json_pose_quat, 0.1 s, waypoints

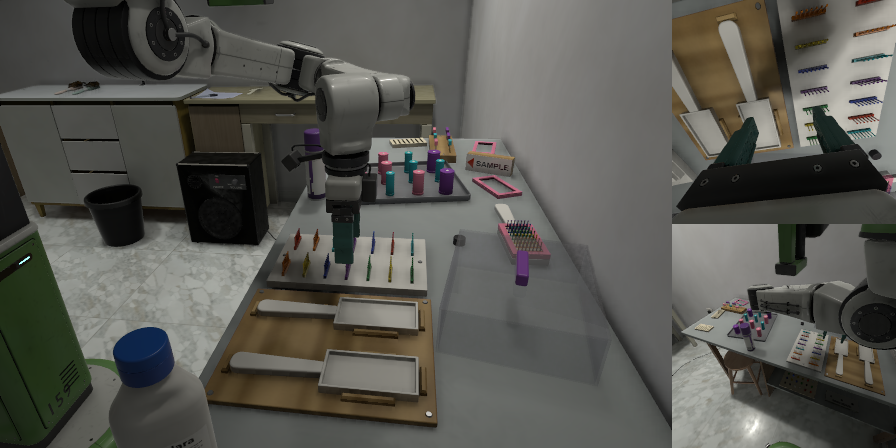R 606 32 957, 0 0 -100, 0 100 0, 77. Base. Camera 697 -607 1314, -15 88 -45, 99 15 -3
{"arm": {"position": [0.606, 0.032, 0.957], "rotation": [0.000, 0.001, 1.000, -0.002], "gripper": 0.077}, "base": [0.000, 0.000, 0.000]}

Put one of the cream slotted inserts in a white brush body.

{"arm": {"position": [0.606, 0.032, 0.956], "rotation": [-0.001, 0.001, 1.000, -0.002]}, "base": [0.001, 0.051, 0.002]}
